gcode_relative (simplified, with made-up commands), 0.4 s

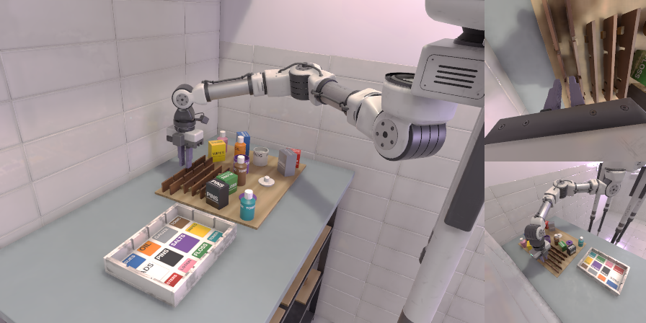R 862 8 61, 0 0 -100, -99 -17 0, 16. Base. Camera 140 711 562, 52 -74 -44, -80 -60 6

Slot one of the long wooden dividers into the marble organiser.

G91 G1 X0.9 Y-1.0 Z-28.7
